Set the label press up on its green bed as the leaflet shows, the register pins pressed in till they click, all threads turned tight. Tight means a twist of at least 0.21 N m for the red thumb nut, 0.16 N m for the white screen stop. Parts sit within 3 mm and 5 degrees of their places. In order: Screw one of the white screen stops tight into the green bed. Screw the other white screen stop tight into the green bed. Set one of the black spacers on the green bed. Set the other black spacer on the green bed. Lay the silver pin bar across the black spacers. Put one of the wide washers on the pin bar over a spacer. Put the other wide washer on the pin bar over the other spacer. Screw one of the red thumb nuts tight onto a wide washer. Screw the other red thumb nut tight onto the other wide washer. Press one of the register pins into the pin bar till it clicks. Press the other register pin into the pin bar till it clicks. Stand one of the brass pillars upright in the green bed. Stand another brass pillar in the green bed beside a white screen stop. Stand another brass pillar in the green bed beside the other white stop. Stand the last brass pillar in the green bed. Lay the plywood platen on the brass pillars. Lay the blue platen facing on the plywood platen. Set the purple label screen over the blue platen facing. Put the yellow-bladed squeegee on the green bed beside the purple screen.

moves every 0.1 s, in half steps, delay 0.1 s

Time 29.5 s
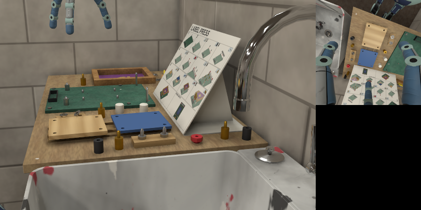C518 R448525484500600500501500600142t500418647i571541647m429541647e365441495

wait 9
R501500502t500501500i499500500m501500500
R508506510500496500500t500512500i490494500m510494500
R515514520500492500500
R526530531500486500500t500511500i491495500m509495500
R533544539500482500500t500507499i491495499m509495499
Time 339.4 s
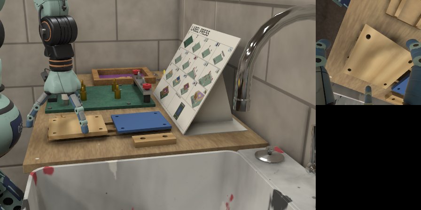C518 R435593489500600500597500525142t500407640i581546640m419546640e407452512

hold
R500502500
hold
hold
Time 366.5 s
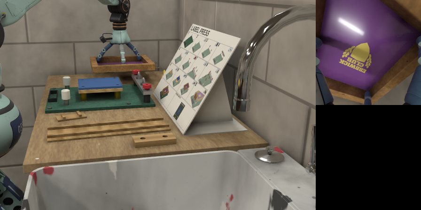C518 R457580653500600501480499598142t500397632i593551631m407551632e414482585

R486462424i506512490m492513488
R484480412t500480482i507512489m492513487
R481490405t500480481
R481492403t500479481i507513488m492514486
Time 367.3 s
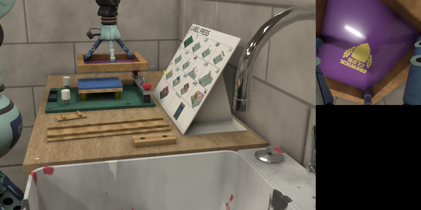C518 R450574613500600501479499598142t500398632i594552632m406552632e406458560

R483492404t500475475m492514482
R481492403i506514484m493515481
R481494409t500474474i506514483m493514480
R483496415i506514482m494514481
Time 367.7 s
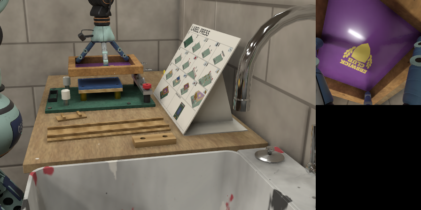C518 R446573592500600501479499598142t500399632i594553632m406553632e401451548

R488502434i506514482m494514481
R493510456t500473474i506514481m494514481
R496512476i506514481m495514481
Rt500473473i506514481m495515481
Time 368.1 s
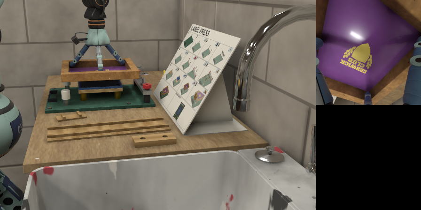C518 R444575582500600501479499598142t500399632i594553632m406553632e399449543

Rt500473473i506514481m495515481
Ri505514481m495515481
Rt500472472i505514481m495515481
R501502502i505514481m495515481
R503506503496500499500t500472472i505515481m495515481
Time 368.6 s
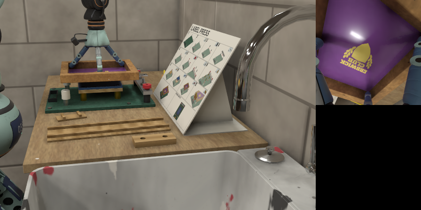C518 R444575582500600500480500598142t500399632i594553631m406553632e399449544

R503508503i505515481m495515481
R501508502497500499500i505515481m495516481
R497506499t500472471i505515481m495516481
R499506498t500471471i505515481m495516481
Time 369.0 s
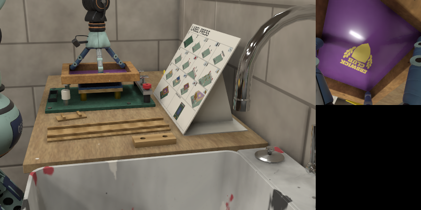C518 R445577582500600498480502598142t500399632i594553631m406553632e400450545

R500508500i504515481m495515481
R500514500i504515482m495515481
R500516500i504515482m495515481
R500518500t500471470i504515481m495515481
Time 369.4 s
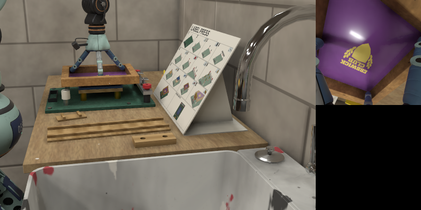C518 R445580582501600498480502598142t500399632i594554631m406554632e402451547

R500514500t500470470i504515481m495516481
Ri504515481m495515481
Rt500470470i504515481m495515481
Rt500470470i504515481m496515481
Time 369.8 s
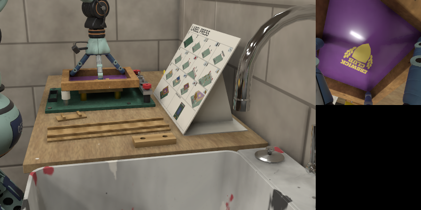C518 R445582582501600498480502598142t500400632i594554631m406554631e403452547

Ri504515481m496516481
Rt500497502i491500502m509500502
Rt500503505i490496505m510496505
Rt500502503i490495505m510495505
Rt500506504i494495505m506494505
Rt500515508i488492507m511492507
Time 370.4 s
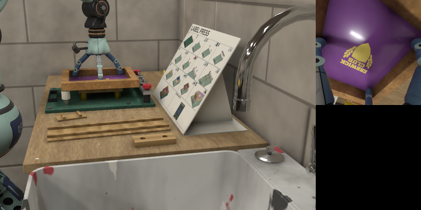C518 R445582582501600498480502598142t500402636i584549636m416549637e403452547

Rt500527511i473483512m527484511
Rt500503502i493496504m507496504
Rt500491495i505502498m495503497
Rt500484492i510506495m488507494
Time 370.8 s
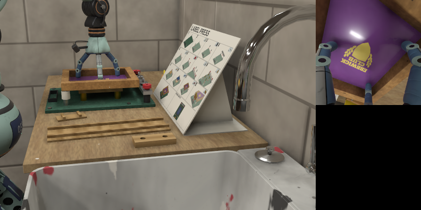C518 R445581582500600499480502598142t500416644i574543643m428542643e403451547

Rt500492496i510506495m488506494
Rt500498499i506504496m492504496
Rt500501501m498501499
Ri499499500m502499501
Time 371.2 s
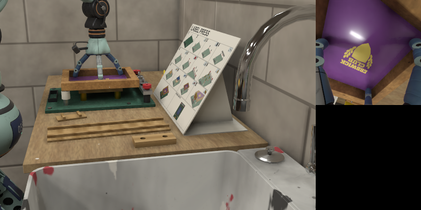C518 R445582582500600498480502598142t500404638i585549637m414549636e403452547

R500492500i497498502m504498503
R500474500m503498502
R505460502500504500500m502499501
R513452506500512500500
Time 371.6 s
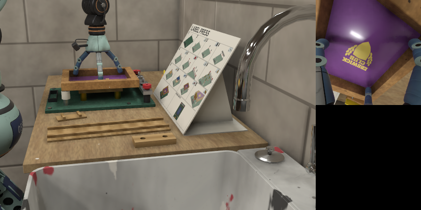C518 R445578582501600498480502598142t500405639i583548638m417548639e402451546

R526462514500524500500
R545478525500536500500
R549496525500538500500
R538506518500530500500
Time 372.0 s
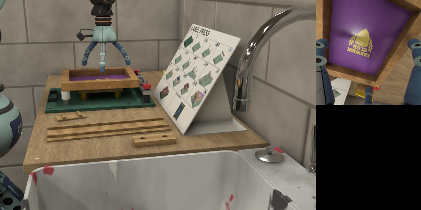C518 R453572586500600498504502600142t500405639i582548638m418547639e403451547

R520510510500518500500
hold
hold
hold
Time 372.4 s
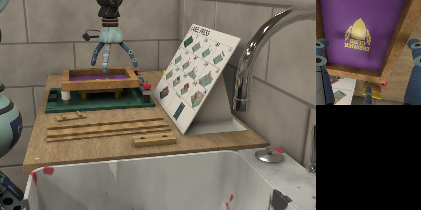C518 R456573588500600498512502599142t500405639i582548638m418547639e405453548

R500500500
Rt500506504i494497504m505497504
R503494501500502500500t500512508i489494508m510494508
R505486502500504500500t500512507m510494507
R510484505502508499500t500511504i490494505m511494505
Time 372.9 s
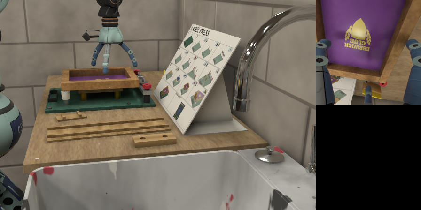C518 R456573588500600498512502599142t500410642i578546641m421545642e405453548

R516486509502514499500t500508501i489493502m512493502
R523488511500518500500t500505501i490494501
R528492513500522500500t500503500i490494500m511494500
R532496518499528498500t500503500i490494500m510494500
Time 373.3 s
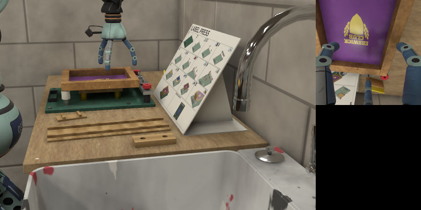C518 R460569590500600499524501597133t500422647i563537647m437537647e407454549

R536498519499530498500t500509500i490494500m510494500
R541498521502534499500t500510500i490494500m510494500
R544500523502538499500t500510500i490494500m510494500
R545502525500536500500t500509500i490494500m510494500
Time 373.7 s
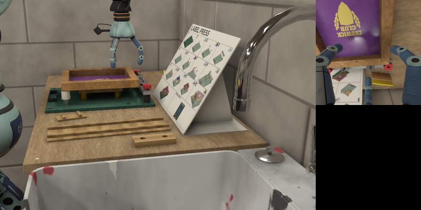C518 R468568594500600499547501588109t500432647i552530647m449530647e412458552

R545502525500536500500t500508500i490494500m510494500
R547502524501538497500t500509500i490494500m511494500
R547502524501538497500t500509500i490494500m511494500
R547502524502538499500t500510500i489494500m511494500
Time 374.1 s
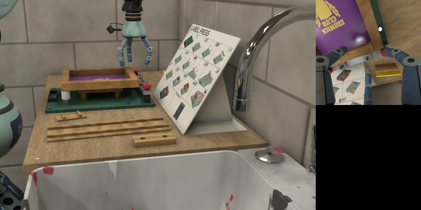C518 R478569600500600499570501571084t500442647i540523647m460523647e418464557

R547502524502538499500t500510500i489494500m511494500
R547504524501538497500t500510500i489494500m511494500
R547504524499538498500t500512500i489494500m511494500
R547502524500538500500t500512500i490494500m510494500
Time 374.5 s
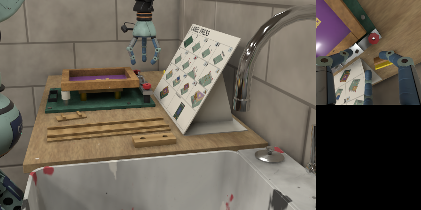C518 R487569605500600499586501551060t500453647i529517647m471517647e423470560

R546502522502538499500t500512500i495497500m505497500
R544506523502538499500t500512500i496497500m504498500
R540508522502534499500t500513500
R536512519501530497500t500503499i495497498m505497498
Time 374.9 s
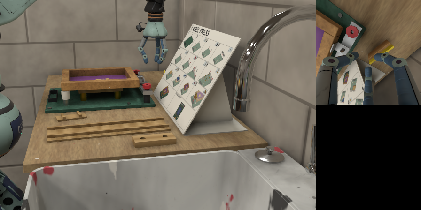C518 R497570610499600500597501524037t500468647i521512647m480512647e430479564

R533516516499526498500t500512495i483490491m517490491
R528520513500522500500t500505499i495497498m505497498
R521522512502518499500t500513496i487493494m512493494
R513522508501512497500t500498503i509506505m490506505
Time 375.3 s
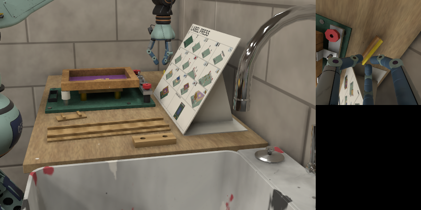C518 R504573614499600500600501504012t500479644i510505642m491505642e435488567

R508522506499506498500t500497502
R505518502500504500500m489506505
R503514501
R500508500
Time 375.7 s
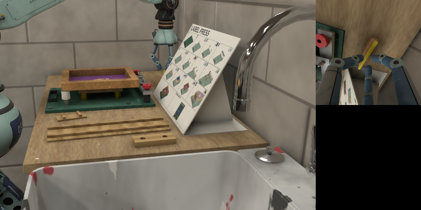C518 R507578615499600500600501497026t500478646i518511647m482511646e437493569

R500502500
hold
hold
R499514498
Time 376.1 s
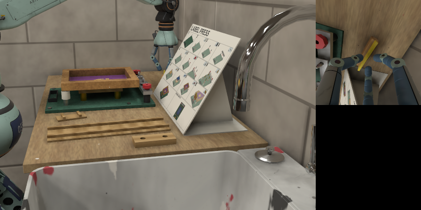C518 R507579615500600500600500497027t500478646i519511647m481511647e437493569

R498526494
R499530496
R499524498
R498514501
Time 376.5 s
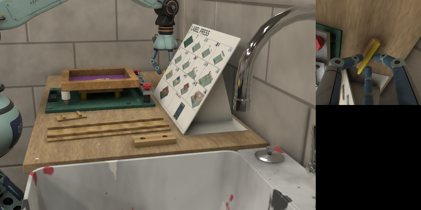C518 R506584614499600500600501497028t500478646i519511647m481511647e438495569

R500506500
hold
hold
Rt500505500i495497500m505497500
hold
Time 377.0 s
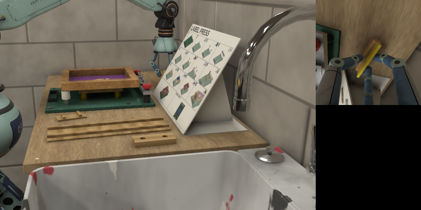C518 R506585614500600500600500497027t500478646i519511647m481511647e438495569

hold
Rt500505500i495497500m505497500
Rt500504500i495497500m505497500
Rt500504500i495497500m505497500
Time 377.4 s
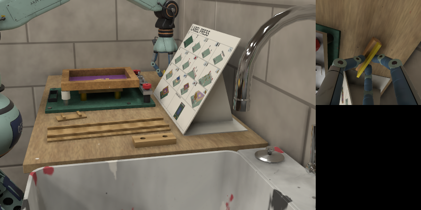C518 R506585614500600500600500497016t500483646i514508647m486508647e438495569

Rt500505500i495497499m505497499
Rt500499500i499500499m505497499
Rt500499500m505497500
Rm505497500
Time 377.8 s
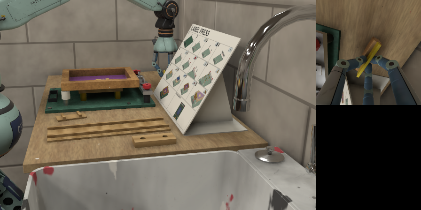C518 R506585614500600500600500497008t500486647i510506647m491506647e438495569

Rm505497499
Rt500508496i492495496m508495494
Rt500516492i483490489m516490487
Rt500521489i477486484m521487482
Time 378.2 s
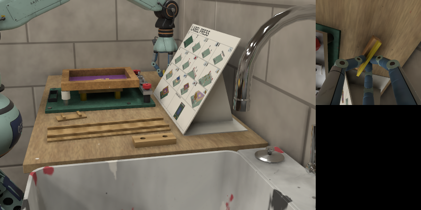C518 R506585614500600500600500497006t500485647i509506646m495504647e438495569

Rt500519490i480488485
hold
hold
R500478500
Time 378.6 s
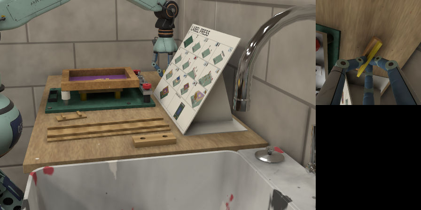C518 R506585614499600500600501497001t500488646i506505644m496504645e438495569

R496454499
R485434493500498500500
R469426485499496498500
R447428476499496496500
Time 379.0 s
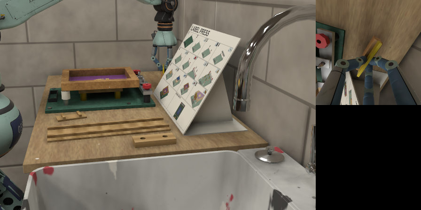C518 R504575613500600500600500498001t500488646i506505644m496504645e434485566

R425436467499494496500
R409448458497492497500
R399456453497490497500
R396460452497490497500
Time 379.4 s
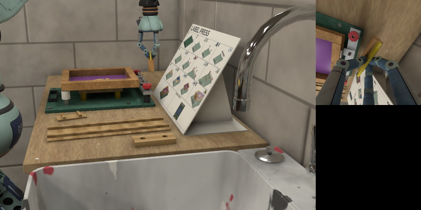C518 R487562605504600499600496503001t500488646i506505644m496504645e418464557

R396460452497492497500
R399466453497492497500
R406474457497492497500
R429494468497494499500
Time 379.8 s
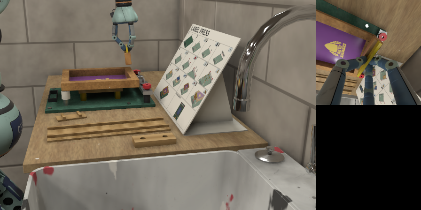C518 R465554595508600498599492510001t500488646i506505644m496504645e400450545

R457512481498496501500
R480514492
hold
hold
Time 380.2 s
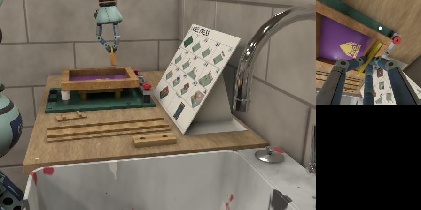C518 R457556591509600498599492513001t500488646i506505644m496504645e396448543

hold
B496499500
B484497500
B469494501
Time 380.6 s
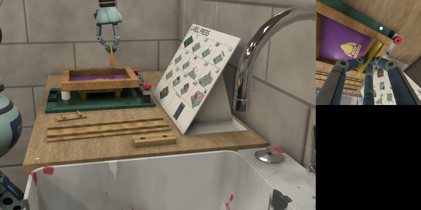C518 R456556590508600497599492513001t500488646i506505644m496504645e396448543

B456491501
B449490501
B451491501
B460492501
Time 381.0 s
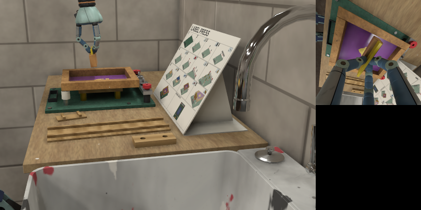C518 R437556583508600497599492513001t500488646i506505644m496504645e380448536

B474495501
R507502502
hold
hold
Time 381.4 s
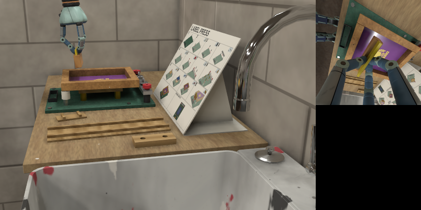C518 R428556579509600498599492513001t500488646i506505644m496504645e368448531

hold
hold
hold
hold
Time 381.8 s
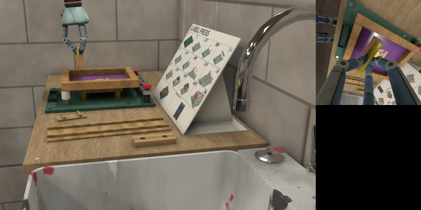C518 R429556579508600497599492513001t500488646i506505644m496504645e369448532

R497500499
R480494492499498498500
R460488482499496498500
R434490468499494496500
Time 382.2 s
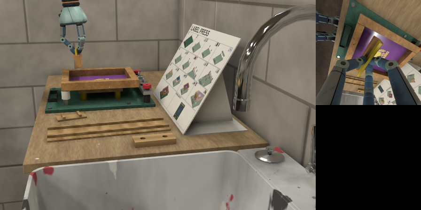C518 R426555578509600497599491514001t500488646i506505644m496504645e367447531

R414500460497492497500
R417522461497492497500
R432542469497494497500
R457554481
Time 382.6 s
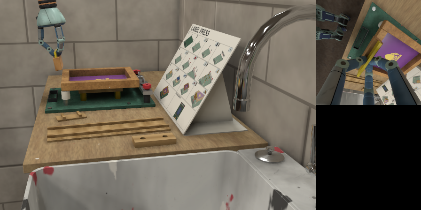C518 R408559569513599496597488520001t500488646i506505644m496504645e355443521

R477558489500498500500
R488556496
R493550498
R497542499
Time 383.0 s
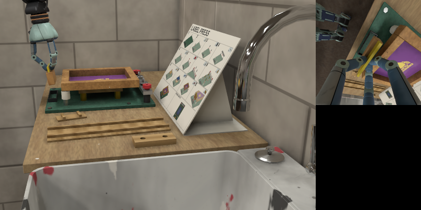C518 R404571568513599496597488521001t500488646i506505644m496504645e359444526

R499534498
R500518500
R500506500
hold
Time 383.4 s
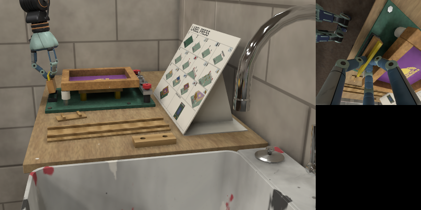C518 R404576568513599496597488521001t500488646i506505644m496504645e362445529

hold
R501500497505500502500
R502500493508500506500
R503502490510500505500
R504502492510500505500
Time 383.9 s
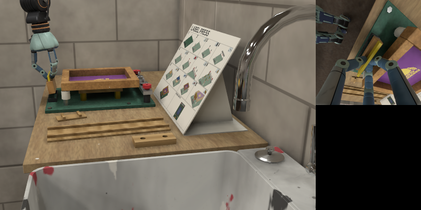C518 R404576567511599499597489520001t500488646i506505644m496504645e362445528

R502502495512500504500
R502502495510500505500
R502506495508500504500
R501510497503500501500
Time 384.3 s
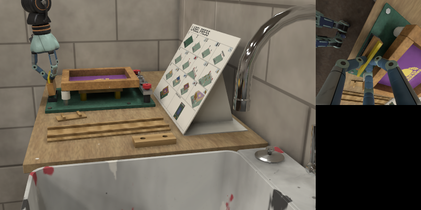C518 R405577566507599508598491520001t500488646i506505644m496504645e362445526

R501508496
R501504496
R498502501493500498500
R498504507487500498500
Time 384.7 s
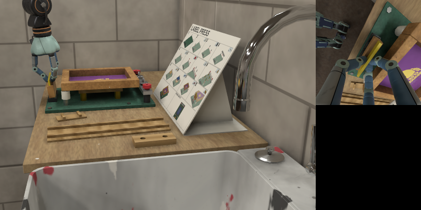C518 R405578565507599508598491519001t500488646i506505644m496504645e363445526

R498504507489500500500
R499502504495500504500
R507504502496500512500
R513508502495500521500
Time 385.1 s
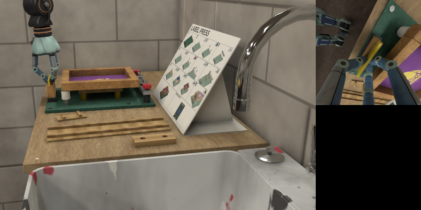C518 R405579566507600501598493520001t500488646i506505644m496504645e365446529

R511506502497500516500
hold
R498500501
R498500501500500500500
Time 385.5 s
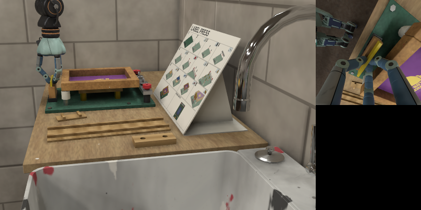C518 R406580566497600499598503520001t500488646i506505644m496504645e370448532

R500502500
R502508499
R500514500
R500510500
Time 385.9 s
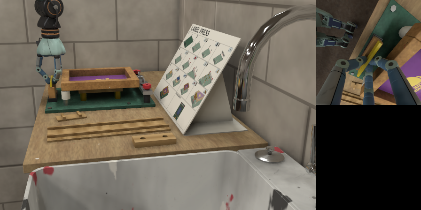C518 R406581567497600499598503520001t500488646i506505644m496504645e370449532

hold
R500500500
hold
Rt500514493i485491490m516490489
Rt500505498i495497497m506496497
R500498500t500499500i501500500m499501500
R500498500t500497500i503501500m497502500
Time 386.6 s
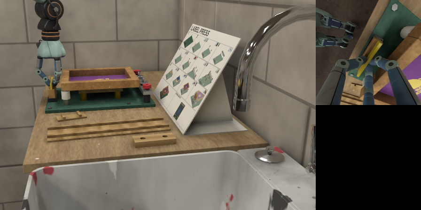C518 R406582567497600499598503520002t500488646i507505645m495504646e371449533

R500494500t500495499i504502499m496502499
R500480500t500495499i505502500m492504500
R500460500t500496500i506503502m492503501
R500434500t500499501
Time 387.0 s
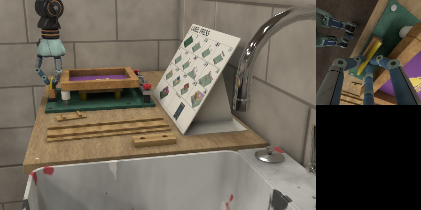C518 R406579567497600499598503520013t500482646i511507645m490508645e368447530

R500414500m496501501
R500406500
R500410500t500501500i501500500
R502430499
